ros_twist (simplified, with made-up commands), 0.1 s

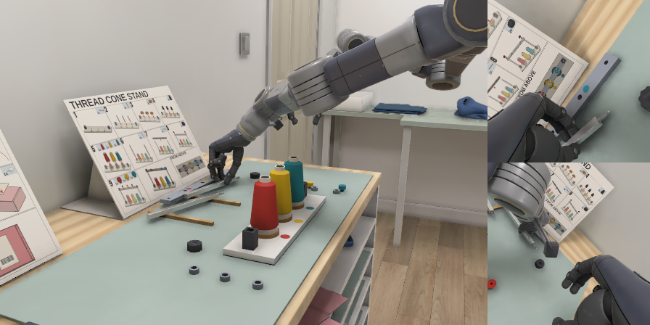R 488 -259 169, 0 0 -100, 98 20 0, 41, tips 15 19 125, 24 75 125, 6 75 125, -10 40 66, -21 39 60. L 648 -73 26, 5 27 -96, -99 16 0, 6, tips 15 -36 124, 24 -56 126, 6 -57 125, -10 -40 62, -21 -40 56. Base. Camera 117 961 372, 40 -88 -25, -91 -42 0

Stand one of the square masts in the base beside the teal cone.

right_twist: {linear: {x: 0.002, y: -0.099, z: -0.001}, angular: {x: 0.00, y: 0.00, z: 0.00}}
right_gripper: {position: 0.041}
right_thumb: {thumb_x: 0.000, thumb_y: 0.000, thumb_z: 0.000}
right_index: {index_x: 0.000, index_y: 0.000, index_z: 0.000}
right_middle: {middle_x: 0.000, middle_y: 0.000, middle_z: 0.000}
right_ring: {ring_x: 0.000, ring_y: 0.000, ring_z: 0.000}
right_little: {little_x: 0.000, little_y: 0.000, little_z: 0.000}
left_twist: {linear: {x: -0.046, y: 0.003, z: 0.134}, angular: {x: -0.39, y: 0.01, z: 0.00}}
left_gripper: {position: 0.000}
left_thumb: {thumb_x: -0.003, thumb_y: 0.060, thumb_z: 0.033}
left_index: {index_x: 0.008, index_y: -0.032, index_z: 0.009}
left_middle: {middle_x: 0.010, middle_y: -0.038, middle_z: 0.019}
left_ring: {ring_x: 0.000, ring_y: 0.001, ring_z: -0.016}
left_little: {little_x: 0.000, little_y: 0.000, little_z: 0.000}
cmd_vel: {linear: {x: 0.000, y: 0.000}, angular: {z: 0.00}}
